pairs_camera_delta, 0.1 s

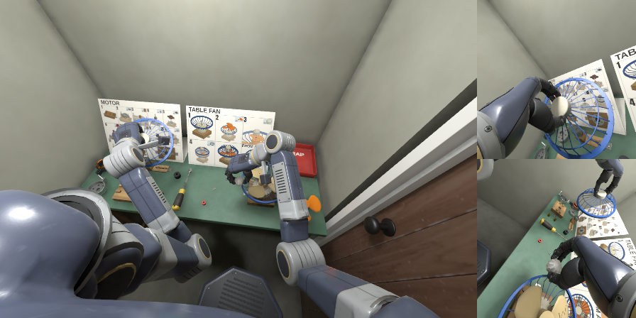R 2 82 648, 0 62 78, -99 -13 11, 25, tips 15 26 124, 24 65 125, 6 67 126, -10 43 56, -22 42 51. L -359 -74 635, -20 13 97, 42 90 -3, 37, tips 14 -20 124, 24 -73 125, 7 -72 126, -10 -43 56, -22 -42 51. Base. Camera 740, 0 -63 -78

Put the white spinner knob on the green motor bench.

R: position x=-27 y=+9 z=-5 rotation rx=-0.1 ry=+5.7 rz=+7.0 grip=-15 thumb thumb_x=+3 thumb_y=+25 thumb_z=-8 index index_x=-2 index_y=-12 index_z=-4 middle middle_x=+0 middle_y=-13 middle_z=-5 ring ring_x=+0 ring_y=+0 ring_z=+0 little little_x=+1 little_y=+0 little_z=+0 | L: position x=+0 y=+0 z=+0 rotation rx=+0.1 ry=+0.0 rz=+0.0 grip=-15 thumb thumb_x=+6 thumb_y=-43 thumb_z=-17 index index_x=-3 index_y=+23 index_z=-6 middle middle_x=-1 middle_y=+21 middle_z=-9 ring ring_x=+0 ring_y=+0 ring_z=+0 little little_x=+1 little_y=+0 little_z=+0
